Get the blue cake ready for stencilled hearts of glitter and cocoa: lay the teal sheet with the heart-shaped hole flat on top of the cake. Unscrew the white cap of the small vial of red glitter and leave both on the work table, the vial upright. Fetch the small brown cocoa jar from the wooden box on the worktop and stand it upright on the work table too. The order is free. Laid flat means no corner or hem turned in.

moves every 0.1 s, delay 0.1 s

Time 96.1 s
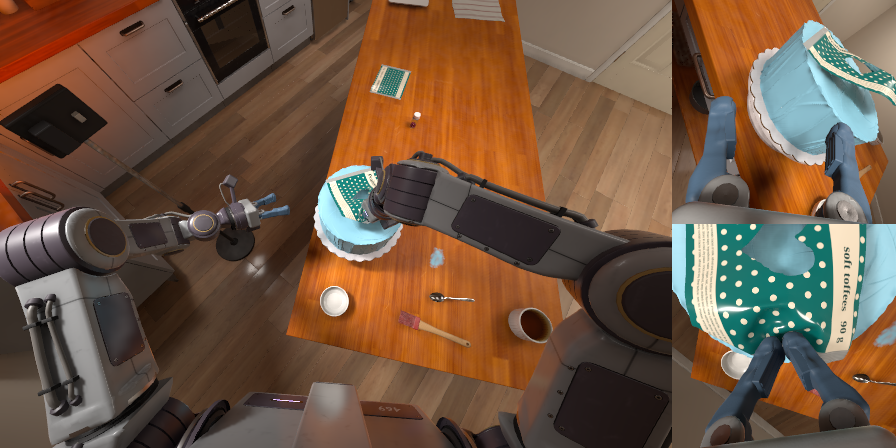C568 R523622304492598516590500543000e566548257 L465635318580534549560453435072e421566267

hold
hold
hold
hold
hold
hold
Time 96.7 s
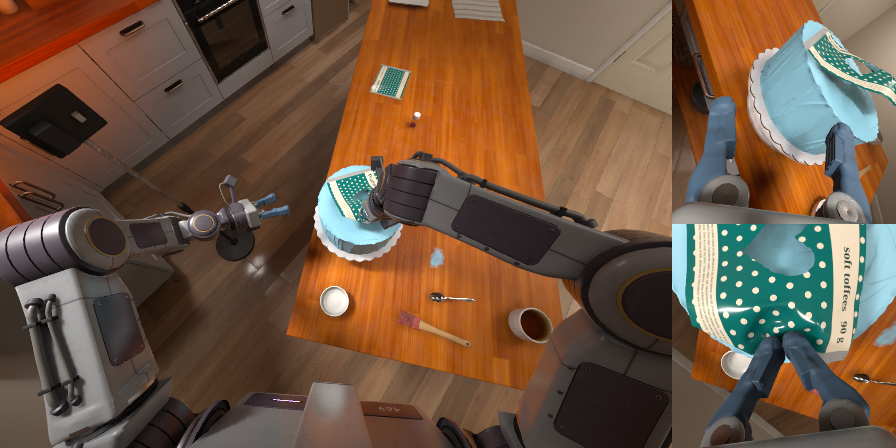C568 R523622304492598516590500543000e566548257 L465635318580534549560453435072e421566267

hold
hold
hold
hold
hold
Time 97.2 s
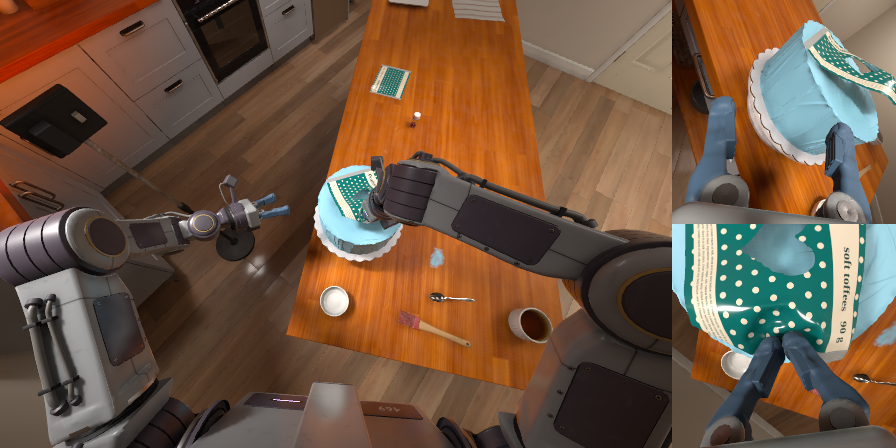C568 R523622304492598516590500543000e566548257 L465635318580534549560453435072e421566267

hold
hold
hold
hold
hold
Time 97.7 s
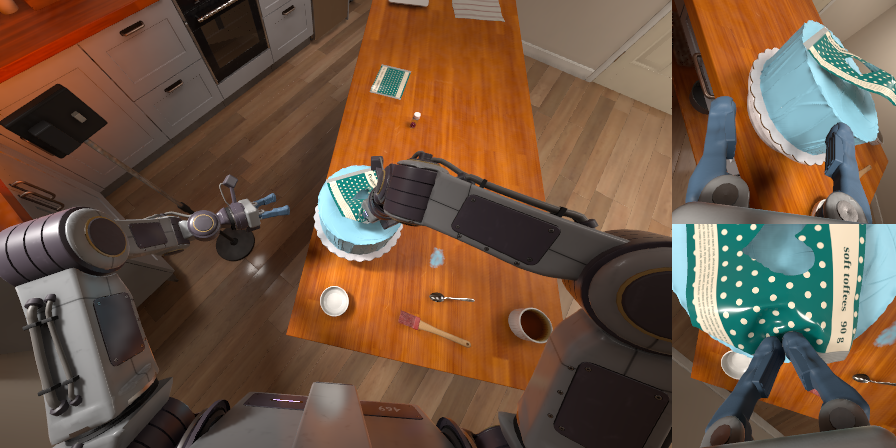C568 R523622304492598516590500543000e566548257 L465635318580534549560453435072e421566267

hold
hold
hold
hold
hold
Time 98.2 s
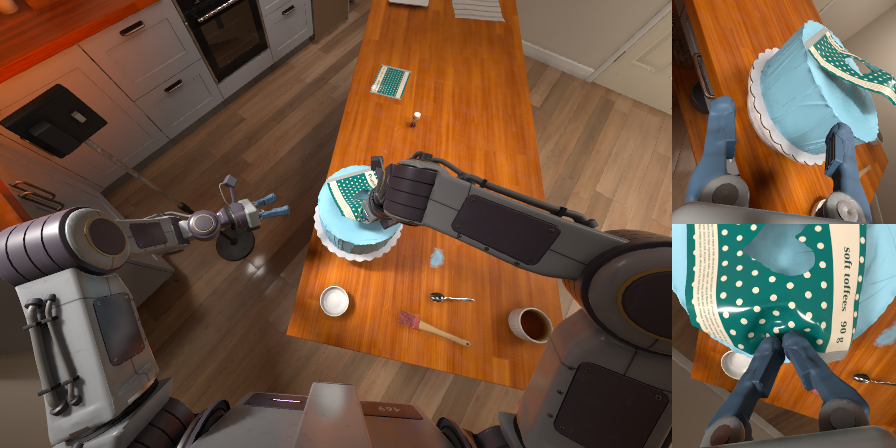C568 R523622304492598516590500543000e566548257 L465635318580534549560453435072e421566267

hold
hold
hold
hold
hold
hold
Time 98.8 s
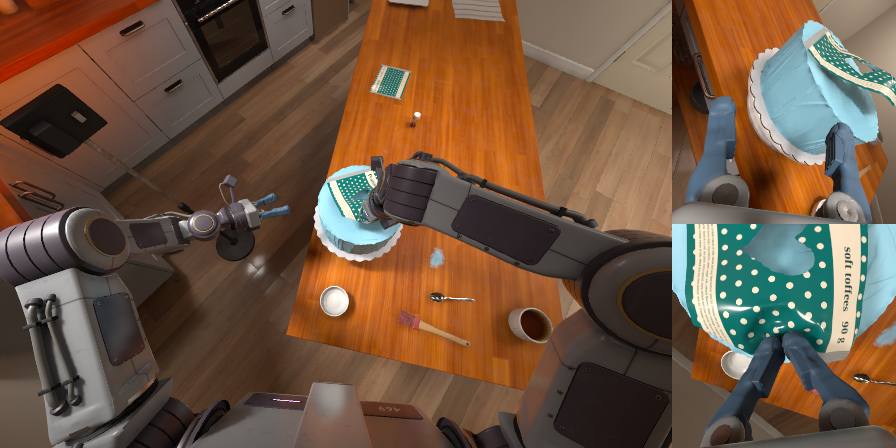C568 R523622304492598516590500543000e566548257 L465635318580534549560453435072e421566267

hold
hold
hold
hold
hold
hold
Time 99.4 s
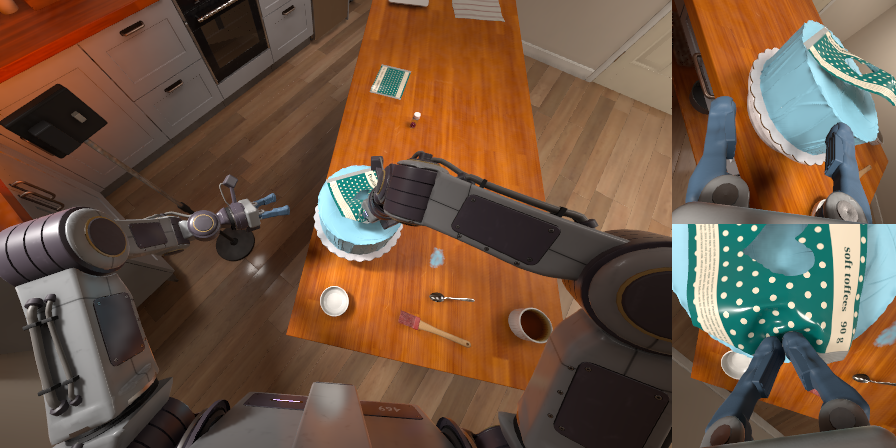C568 R523622304492598516590500543000e566548257 L465635318580534549560453435072e421566267

hold
hold
hold
hold
hold
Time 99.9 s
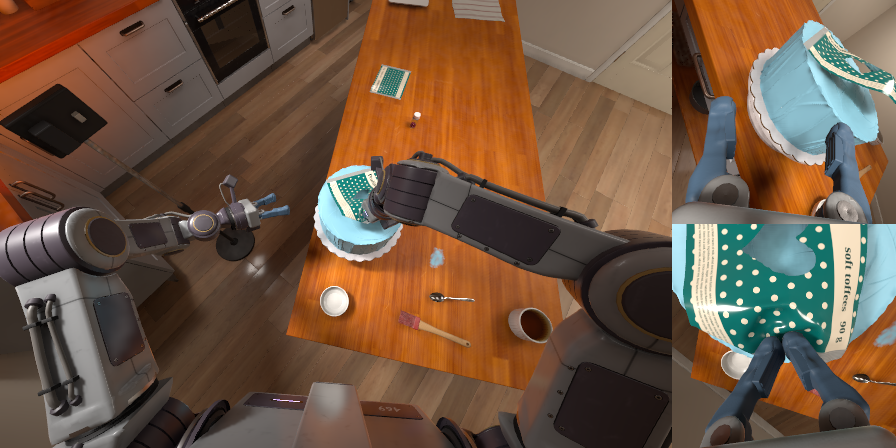C568 R523622304492598516590500543000e566548257 L465635318580534549560453435072e421566267

hold
hold
hold
R500501498 L500500499
R503503490498500499500 L502502495
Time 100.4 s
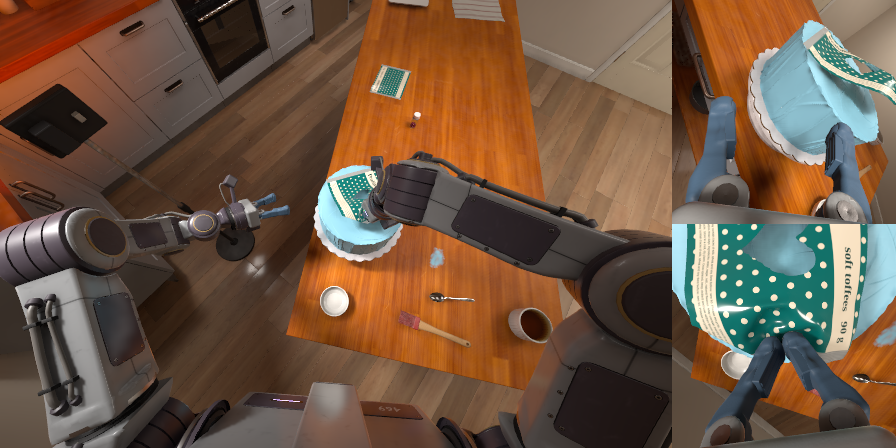C568 R523622304492598516590500543000e566548257 L465635318580534549560453435072e421566267

R507506480496500498500 L505505491
R509508472495499497500 L507507488
R510508469494499497500 L508507487
R510508469494499498500 L507507487
R510509470494499498500 L507508486
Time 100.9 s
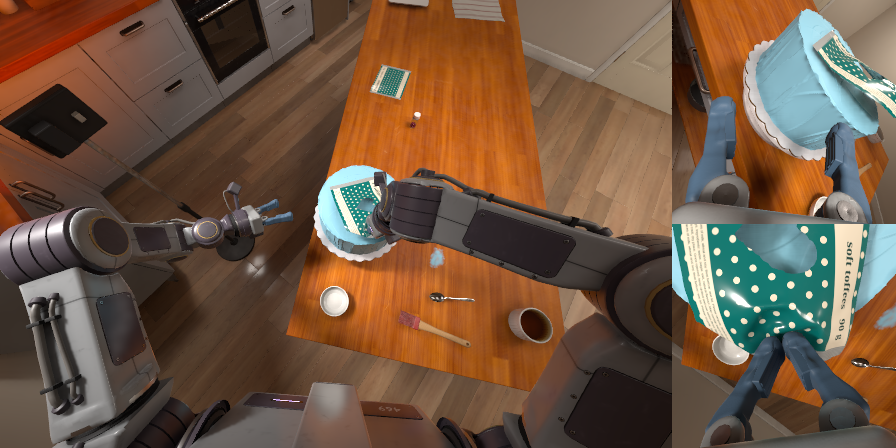C568 R526625293496599509590500544000e571547255 L467637313580534549560453435072e422566268

R509511471494499497500 L507508487
R508513474493499497500 L507508486
R506515478493500497500 L507507487
R505517483493500497500 L507508487e498504501
R504518487493500496500 L508508487e495505500
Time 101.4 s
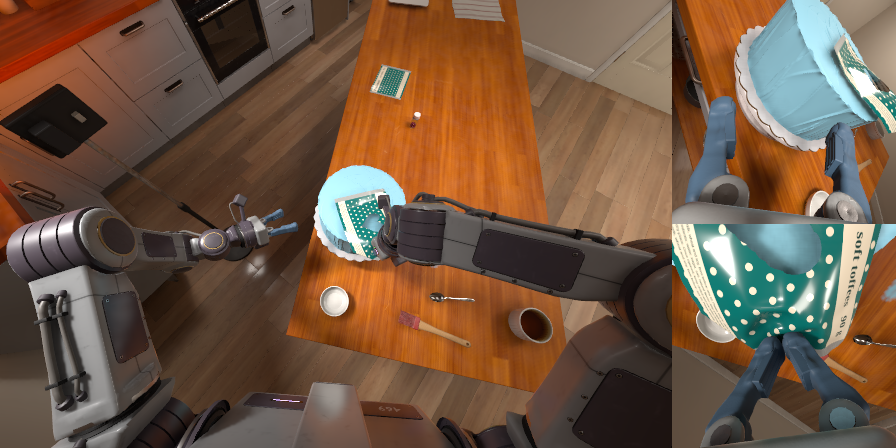C568 R530632282500600499590500545000e573549256 L471641307580534549560453435072e422568269

R503518489493500496500 L507507487e493505499
R502513493 L504505491
L502502495
hold
hold
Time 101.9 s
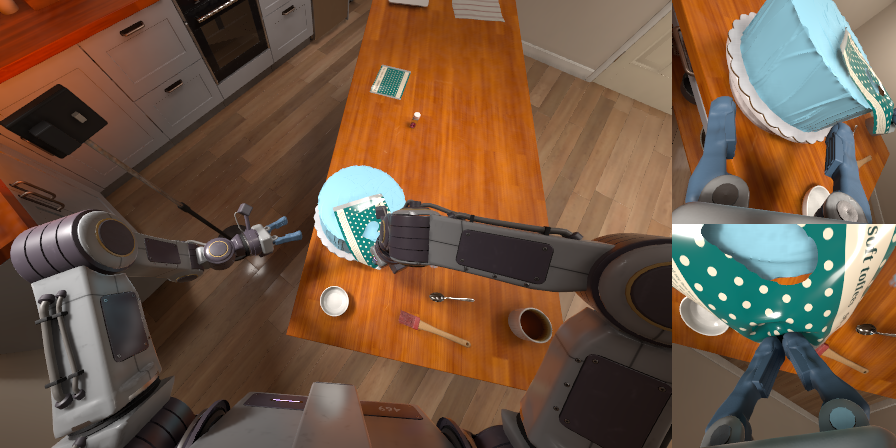C568 R531636280503600494590500545000e572551258 L472643304580534549560453435072e420570268

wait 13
R499504503503500502500
R498506506506500503500
R498506508507500504500
R498503510506500503500
R497501510505500502500
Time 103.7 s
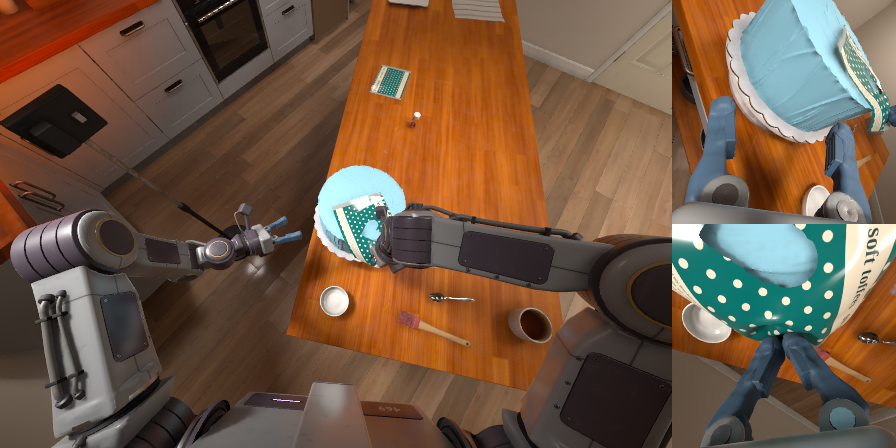C568 R530638282499600500590500545000e573552258 L472643304580534549560453435072e420570268

R497500510504500502500
R497500510504500502500
R498500510503500502500
R498500507
hold
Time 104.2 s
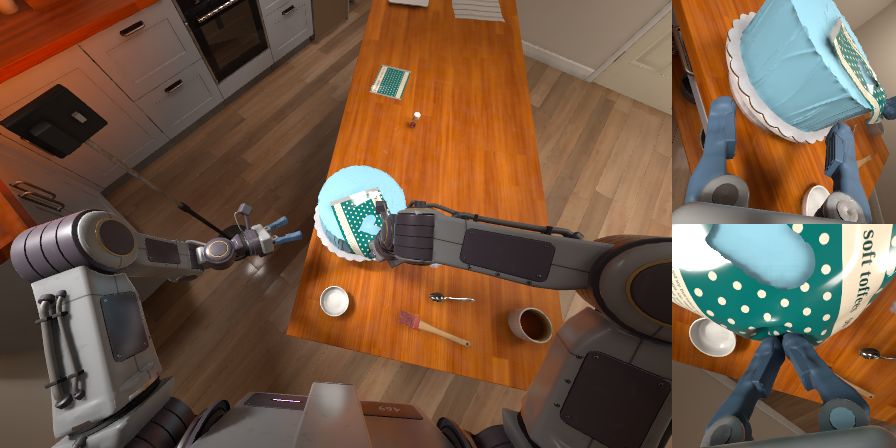C568 R529638286497600505590500545000e573553258 L472643304580534549560453435072e420570268

R499500501501500500500
R500500500
hold
hold
hold
